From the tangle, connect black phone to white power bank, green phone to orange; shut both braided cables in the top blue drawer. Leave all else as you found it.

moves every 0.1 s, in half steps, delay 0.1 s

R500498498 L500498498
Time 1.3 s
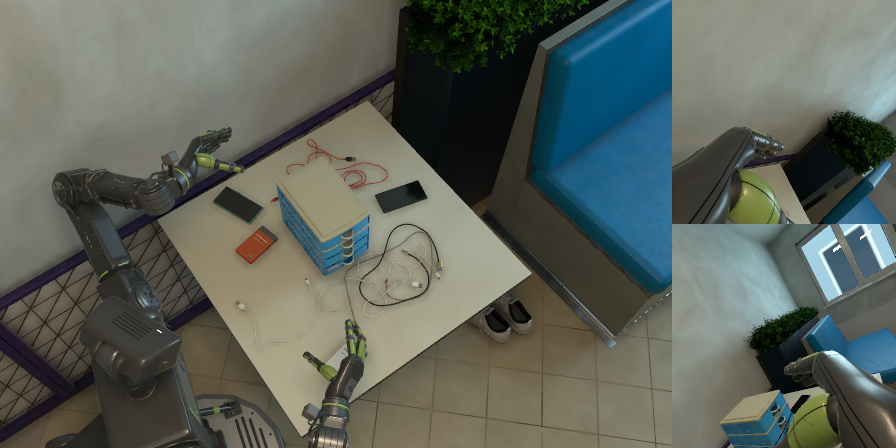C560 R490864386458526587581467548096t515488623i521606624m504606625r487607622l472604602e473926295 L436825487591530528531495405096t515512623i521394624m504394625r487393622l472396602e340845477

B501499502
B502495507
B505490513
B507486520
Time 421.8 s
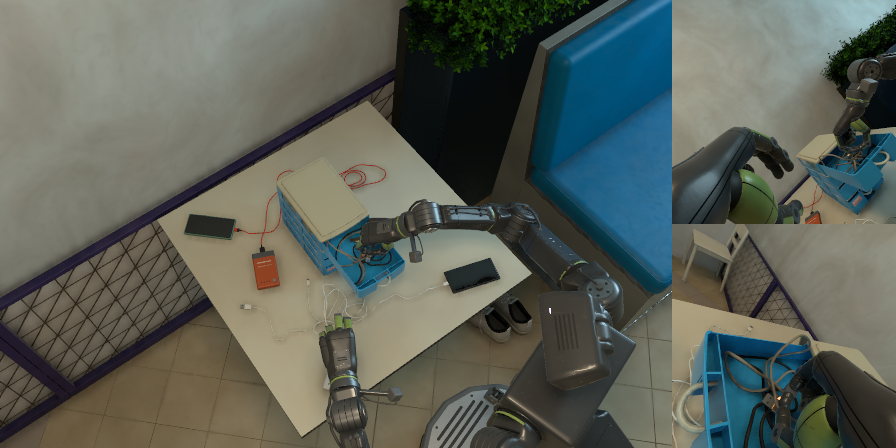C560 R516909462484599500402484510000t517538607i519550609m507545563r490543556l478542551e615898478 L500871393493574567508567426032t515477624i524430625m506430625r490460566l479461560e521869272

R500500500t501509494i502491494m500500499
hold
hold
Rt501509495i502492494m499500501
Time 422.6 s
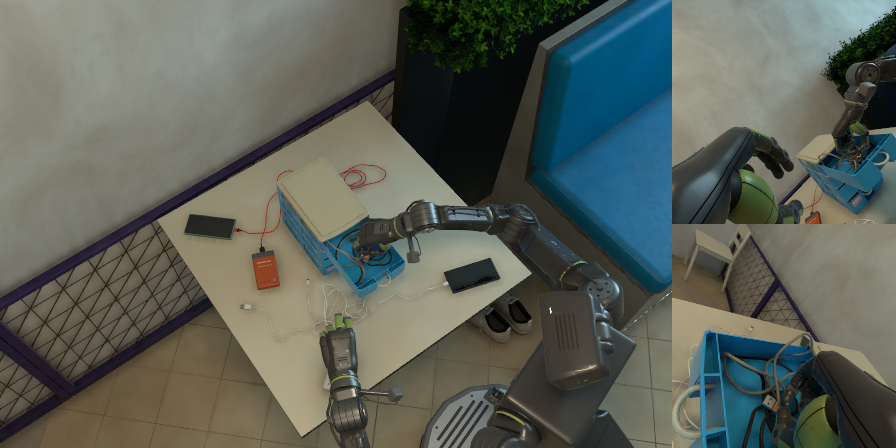C560 R515909462484599501402484510000t517535608i519557607m506543566r490542558l478540553e613898477 L500871393493574567508567426032t515477624i524430625m506430625r490460566l479461560e521869272

Rt499485500i498516500m500500506
Rt500493499m500500505r500500502
Rt500497499l500500501
Rr500500502l500500501
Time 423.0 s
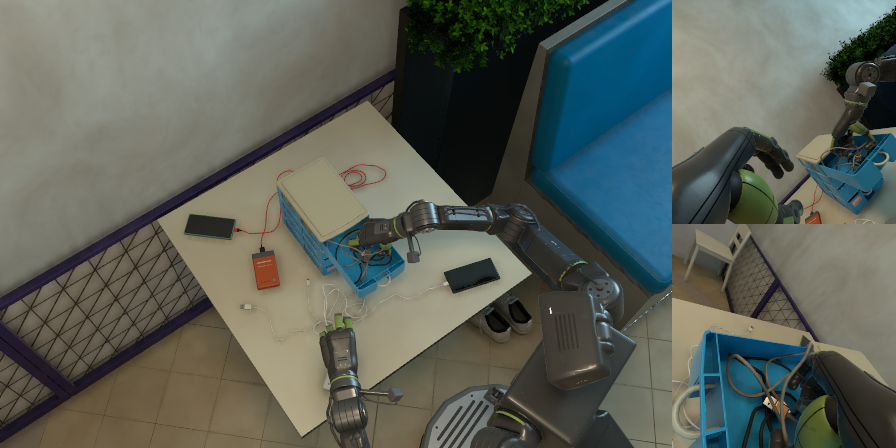C560 R515909462484599501402484510029t515516608i516577608m506543572r490541563l479539559e613898477 L500871393493574567508567426032t515477624i524430625m506430625r490460566l479461560e521869272

Rr500500502
hold
Rt501500500r500499501
hold
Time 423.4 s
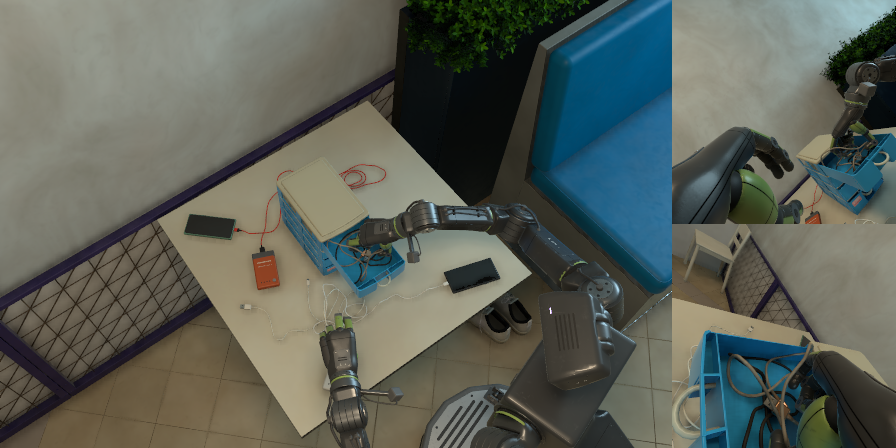C560 R515909462484599501402484510030t515516607i516578608m506544574r490541566l479539560e613898477 L500871393493574567508567426032t515477624i524430625m506430625r490460566l479461560e521869272

hold
R504496500
hold
hold
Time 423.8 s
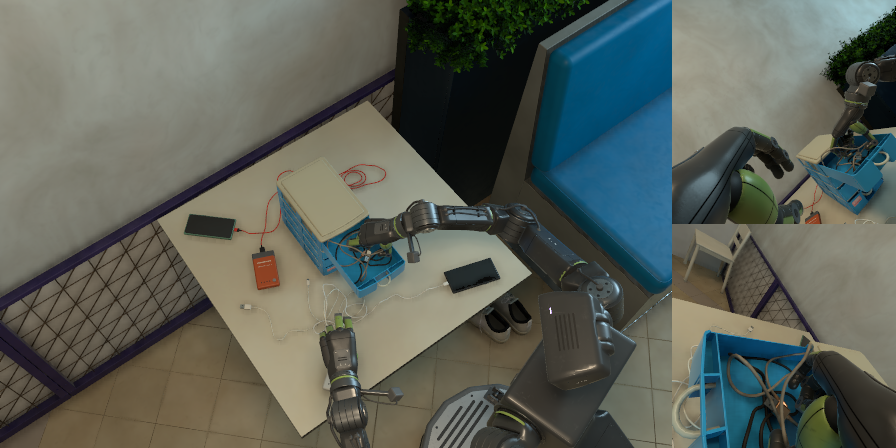C560 R515909462484599501402484510030t516516607i516578608m506544574r490540566l479539560e613898477 L500871393493574567508567426032t515477624i524430625m506430625r490460566l479461560e521869272

R502496500
R502494500
R502486500
R502476500
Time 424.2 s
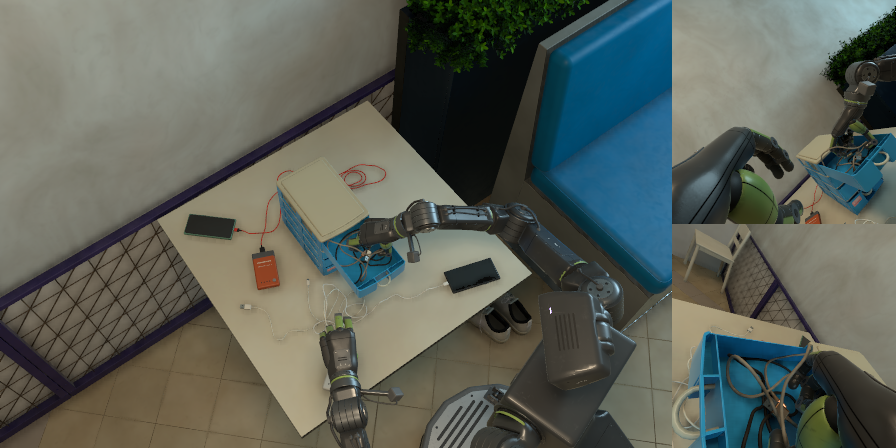C560 R515909462484599501402484510030t516516607i516578608m506544574r490540566l479539560e613898477 L500871393493574567508567426032t515477624i524430625m506430625r490460566l479461560e521869272

R502470500
R504468500
R504464502
R502462502
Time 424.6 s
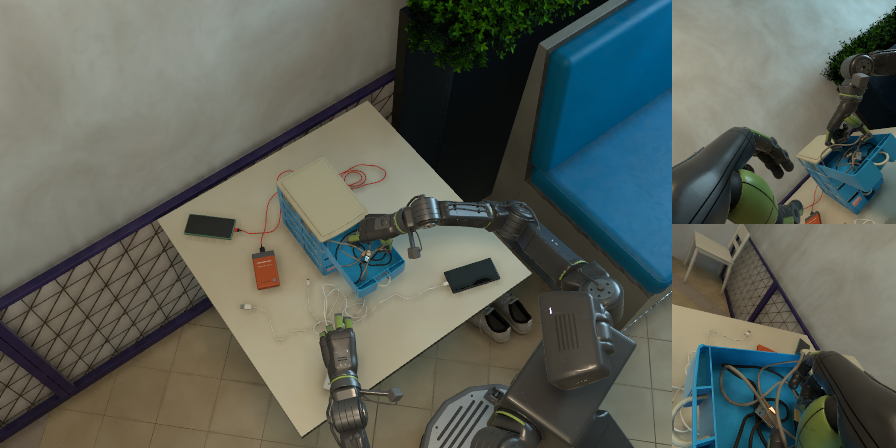C560 R515902462484599501402484510030t516516607i516578608m506544574r490540566l479539560e612895478 L500871393493574567508567426032t515477624i524430625m506430625r490460566l479461560e521869272

R502456500
R502448500
R504444500
R504444500
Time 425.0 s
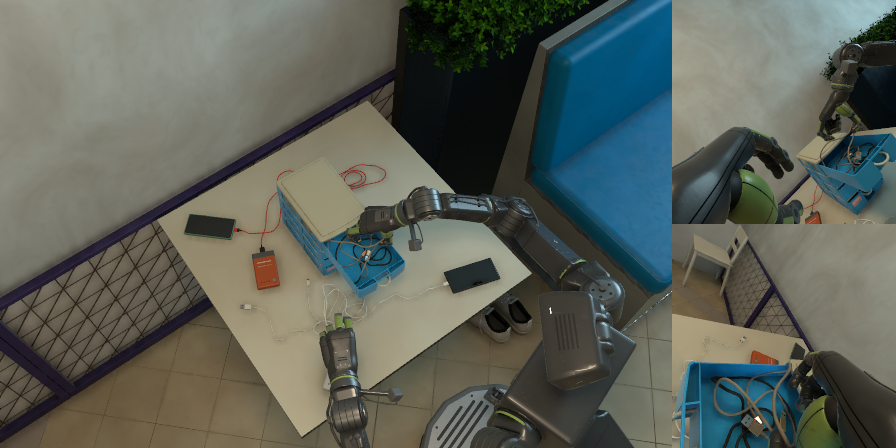C560 R515894463484599501402484510030t516516607i516578608m506544574r490540566l479539560e610890478 L500871393493574567508567426032t515477624i524430625m506430625r490460566l479461560e521869272

R504464500
R502486500
R502498500
hold
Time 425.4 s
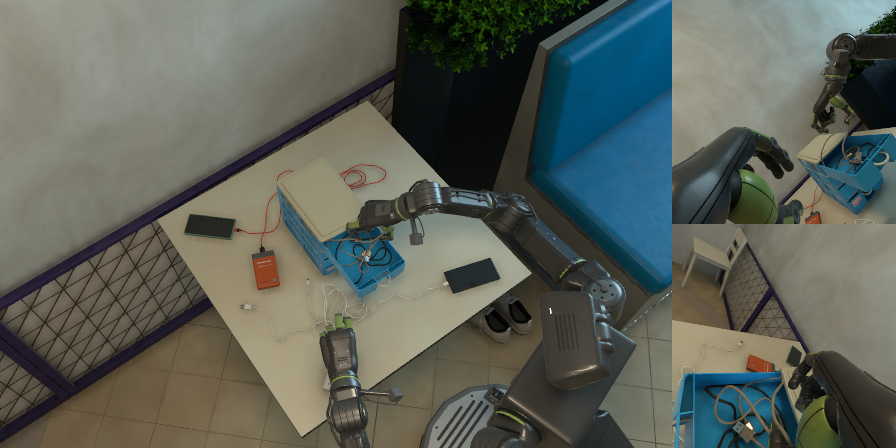C560 R515887463484599501402484510030t516516607i516578608m506544574r490540566l479539560e608885477 L500871393493574567508567426032t515477624i524430625m506430625r490460566l479461560e521869272

hold
R504504498500500498500
R506510496500500496500
R508518492500500494500
R508522490500500492500
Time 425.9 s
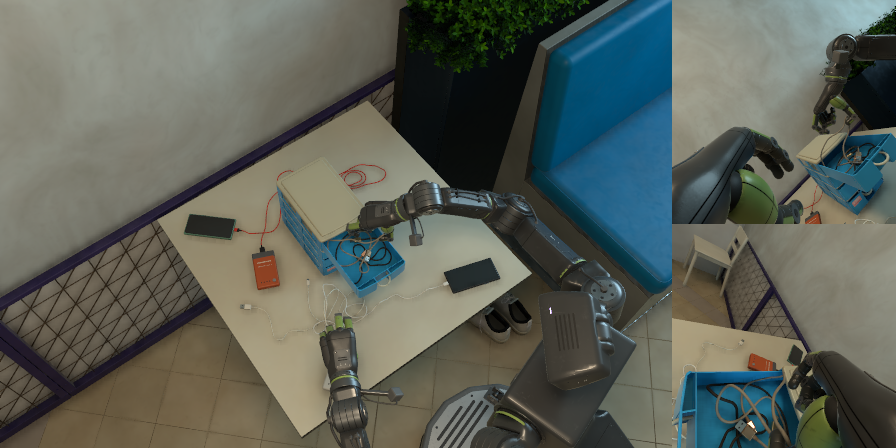C560 R516888462486599501402486510030t516516607i516578608m506544574r490540566l479539560e607886477 L500871393493574567508567426032t515477624i524430625m506430625r490460566l479461560e521869272

R508524488500500492500e500500500
R508526490498500492500
R508524492498500492500
R506528492500500492500
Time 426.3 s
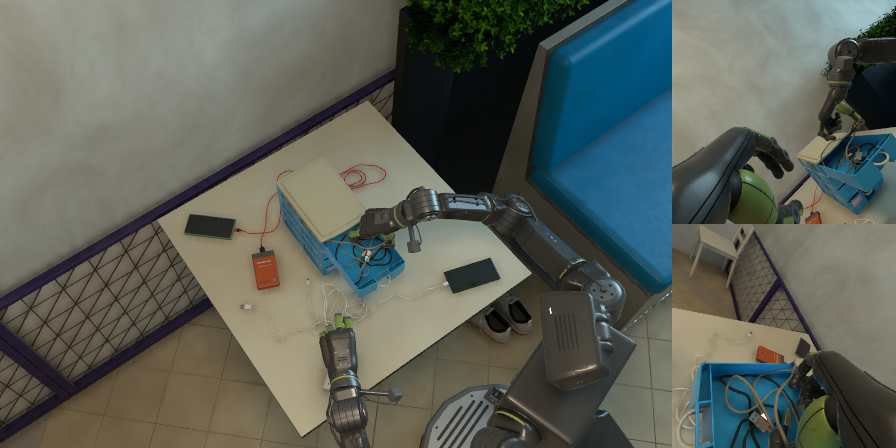C560 R517893460491600500401491510030t516516607i516578608m506544574r490540566l479539560e608887477 L500871393493574567508567426032t515477624i524430625m506430625r490460566l479461560e521869272

R504526492500500494500
R504526494500500494500
R504526494500500494500
R504524496500500494500
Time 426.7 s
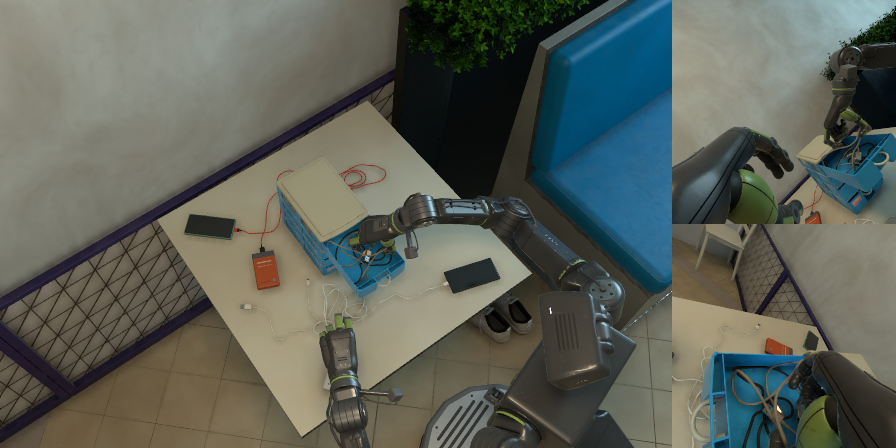C560 R518900458497600500401497510030t516516607i516578608m506544574r490540566l479539560e607889476 L500871393493574567508567426032t515477624i524430625m506430625r490460566l479461560e521869272

R504514498
R502504500
R502500500
hold
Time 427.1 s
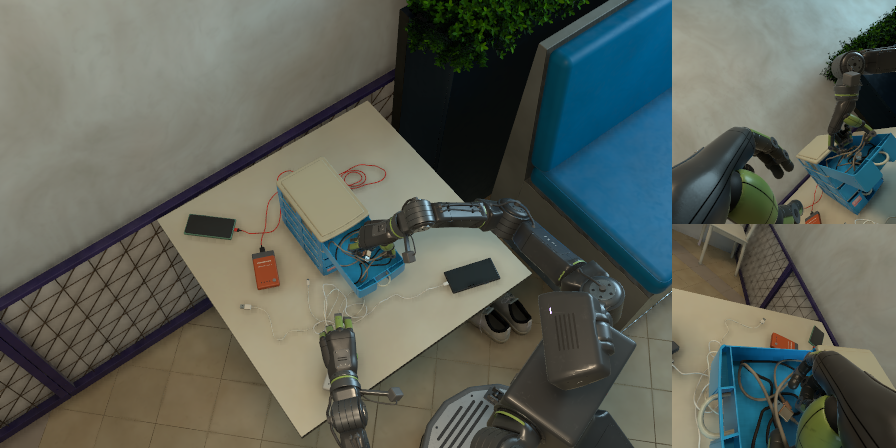C560 R518903458500600500400500510030t516516607i516578608m506544574r490540566l479539560e607890476 L500871393493574567508567426032t515477624i524430625m506430625r490460566l479461560e521869272

hold
hold
hold
R502504502500498502500
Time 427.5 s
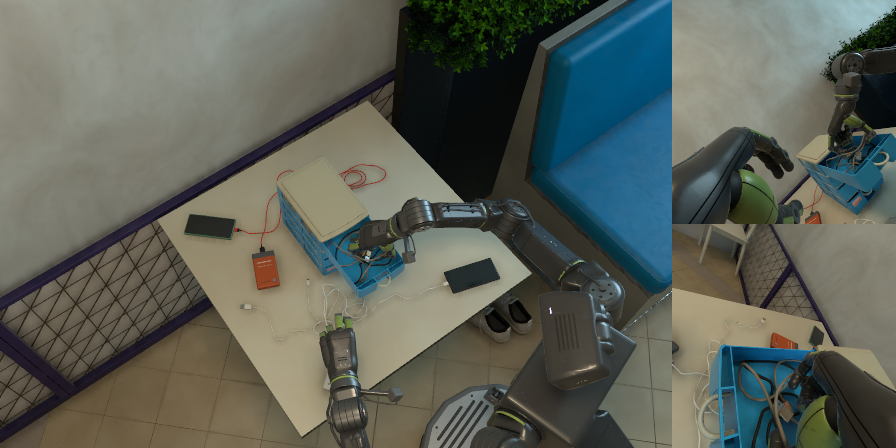C560 R518904458500600500400500510030t516516607i516578608m506544574r490540566l479539560e607890476 L500871393493574567508567426032t515477624i524430625m506430625r490460566l479461560e521869272

R500510504500498504500
R498520508500496508500
R498524510500496510500
R500520504500492508500
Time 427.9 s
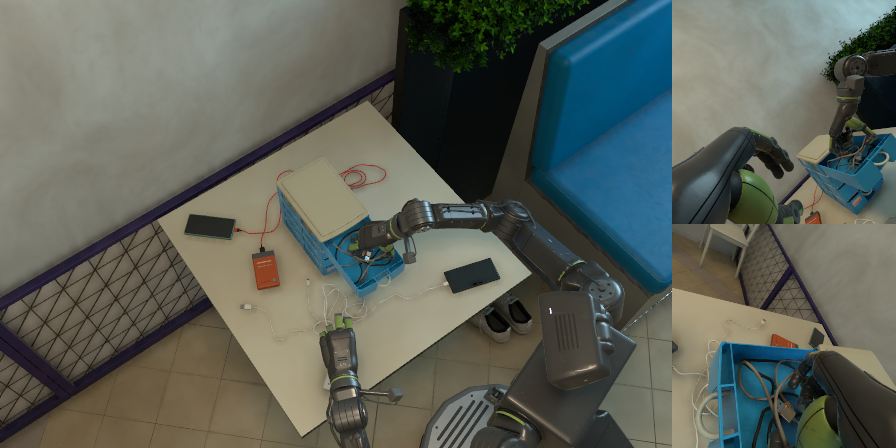C560 R517906458497600500400497508030t516516607i516578608m506544574r490540566l479539560e608893476 L500871393493574567508567426032t515477624i524430625m506430625r490460566l479461560e521869272

R502510496502486504500
R506496488502484498500
R508486484500484492500
R506476486500488492500
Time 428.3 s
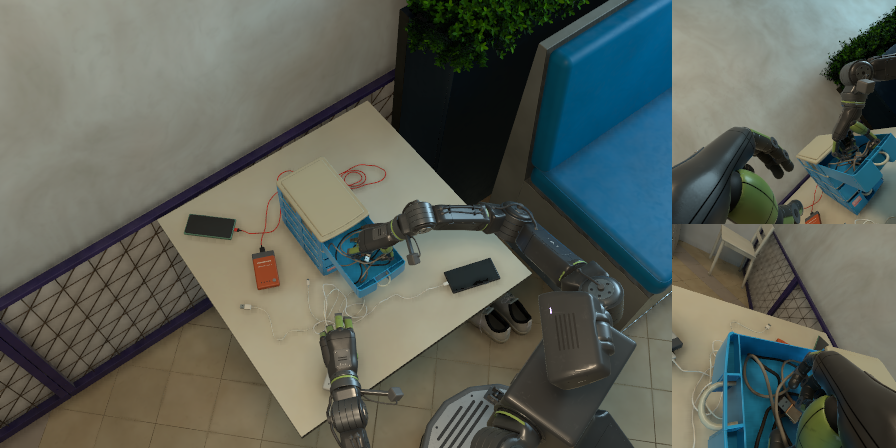C560 R517909458494600500400494499030t516516607i516578608m506544574r490540566l479539560e610895477 L500871393493574567508567426032t515477624i524430625m506430625r490460566l479461560e521869272

R504470490500494494500
R504466490500498496500
R506468488500500496500
R508470486
